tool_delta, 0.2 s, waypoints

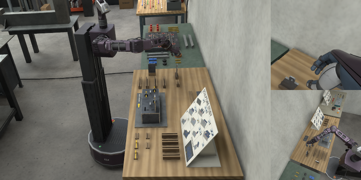R 240 986 1929, 2 93 37, 100 -1 -5, 21, tips 13 23 105, 20 57 105, 5 56 105, -8 34 55, -18 33 50. Base. Camera 1246, -4 56 83, 100 7 0

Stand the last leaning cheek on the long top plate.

R540526592501500500501t500500500i500501499m500501500l500500500 B500500500
